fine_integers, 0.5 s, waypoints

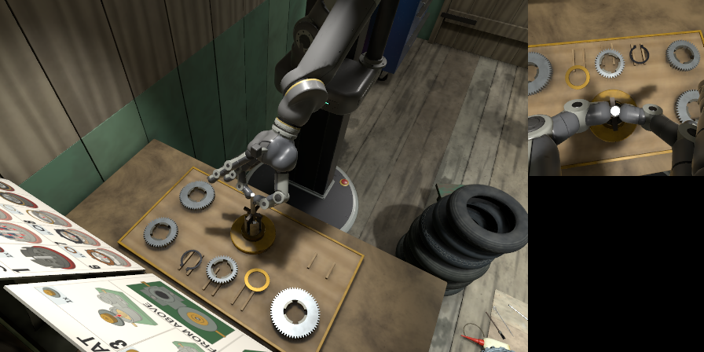R 596 99 179, 60 -11 -80, -18 -98 0, 7, tips 0 -17 157, 30 105 172, 0 13 159, -30 103 174. Camera 1004 364 861, -55 -31 -77, -51 86 2
59630,9905,17929,29089,-2650,9806,684,0,-1728,15735,3034,10473,17216,0,1286,15905,-3034,10250,17366

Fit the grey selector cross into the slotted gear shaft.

59723,10070,15036,29035,-2436,9755,0,0,-1128,15435,3034,10373,17216,0,486,15605,-3034,10750,17066
